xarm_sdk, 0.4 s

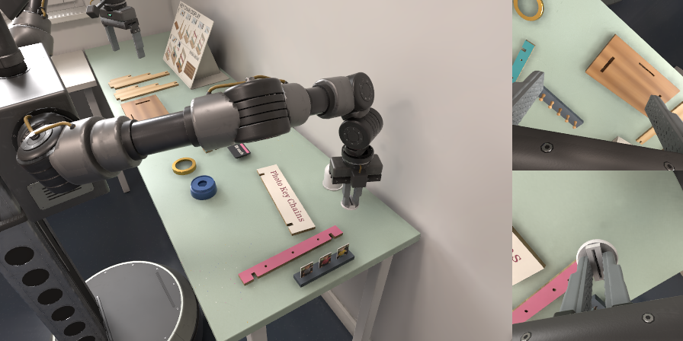R 630 -473 77, 0 0 -100, 86 -51 0, 13. L 340 200 335, 0 0 -100, -36 93 1, 110. Camera 116 -918 710, 38 68 -63, 84 -53 -6
right.set_servo_cartesian([629.8, -473.1, 76.7, 179.9, 0.0, 59.4])
right.set_gripper_position(102)
left.set_servo_cartesian([340.3, 200.0, 335.1, 179.7, 0.0, -158.7])
left.set_gripper_position(850)

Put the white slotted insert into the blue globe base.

right.set_servo_cartesian([562.9, -386.9, 90.8, 180.0, 0.2, 65.7])
right.set_gripper_position(80)
left.set_servo_cartesian([340.1, 199.7, 335.2, 179.7, 0.0, -158.7])
